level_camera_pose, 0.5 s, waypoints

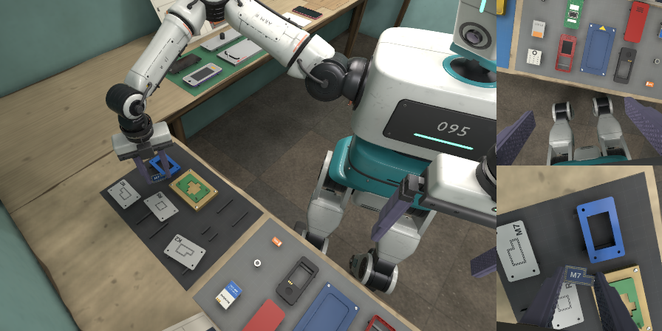R -255 626 459, -1 100 0, 92 1 39, 43. L 263 395 157, 0 100 0, -92 0 38, 128. Base. Camera 681, 0 78 62, 100 0 0
R436656365499600500592501539043 L566599289500600500408500538128 B500500500

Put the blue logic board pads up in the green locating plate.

R447656363500600500520500598038
